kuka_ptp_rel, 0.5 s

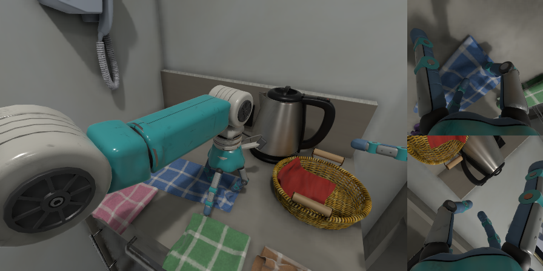R joints 4 34 -29 124 -10 -42 42, 484 -206 349, 93 26 -26, 24 8 97, 18, tips 0 -16 123, 96 0 109, 0 16 123, -96 0 108. L joints 42 -8 -12 51 5 -88 106, 511 81 149, 3 -1 -100, -18 -98 0, 36, tips 0 25 123, 92 0 112, 0 -24 123, -96 0 108. Torso joints 521. Base. Head 17 32. Camera 162 27 507, 81 25 -52, 30 -95 0

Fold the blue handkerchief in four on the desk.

R: GRIP(17.4)
L: PTP_REL {A1 0.15, A2 -0.12, A3 0.03, A4 -1.35, A5 -0.04, A6 1.20, A7 -0.03}
L: GRIP(35.6)
